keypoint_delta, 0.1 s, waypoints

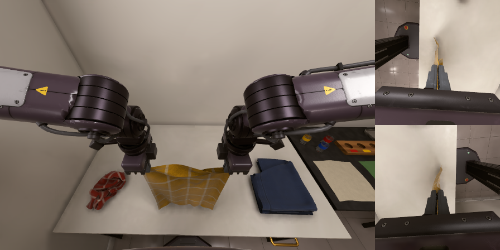R 128 405 201, 0 100 0, 0 0 -100, 2. L -130 405 201, 0 100 0, 0 0 100, 2. Base. Head 0 46. Camera 1637, 0 72 70, 100 0 0

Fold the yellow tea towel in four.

R501529510499501506498501497 L501530510498500505498500496 B501501500 E500505
